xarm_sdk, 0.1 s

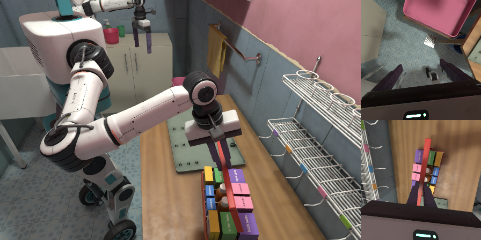R 203 -664 217, 26 -22 -94, -71 61 -34, 15. L 521 257 226, 0 0 -100, 0 -100 0, 128. Base. Camera -160 -888 687, 52 60 -61, 76 -65 2
right.set_servo_cartesian([203.3, -663.8, 217.0, -160.3, 0.1, -130.7])
right.set_gripper_position(100)
left.set_servo_cartesian([520.6, 257.0, 226.0, 180.0, 0.0, 0.1])
left.set_gripper_position(850)
base.move(0.0, 0.0, 0.0)

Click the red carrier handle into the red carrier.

right.set_servo_cartesian([187.4, -670.7, 189.6, -159.6, 0.1, -131.5])
right.set_gripper_position(56)
left.set_servo_cartesian([520.8, 257.0, 225.8, 180.0, 0.0, 0.1])
